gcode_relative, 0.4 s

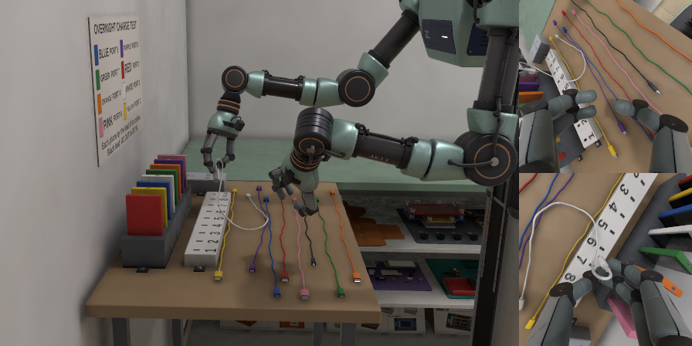R 634 -138 999, 21 31 -93, 75 55 36, 0, tips 0 -7 144, 12 11 147, -12 -1 145. L 446 124 997, 13 -61 -79, -61 57 -54, 22, tips 0 20 129, 12 -19 131, -12 -19 130. Base. Camera 509 1311 1398, 1 -96 -27, -100 -1 1

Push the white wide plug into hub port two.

T1 G91 G1 X-0.1 Y0.3 Z0.1
T2 G91 G1 X-0.1 Y0.3 Z0.0 A0.0 B0.0 C0.0 S21.4
M100 (base) -6.4 1.8 9.6
